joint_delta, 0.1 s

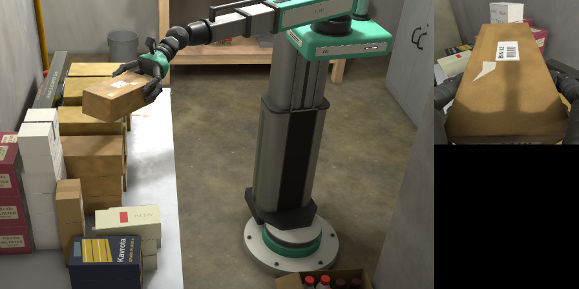R joints 69 95 125 54 -29 32, 466 -821 1224, 68 -67 -29, -70 -71 1, 89, tips 18 -52 147, 18 52 147, -18 53 147, -18 -52 147. Torso joints 966. Camera 1831 -974 1962, -79 24 -56, 26 96 4

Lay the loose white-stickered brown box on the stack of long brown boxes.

R465502502342593679485t500513500i500478499m500479500r500522499
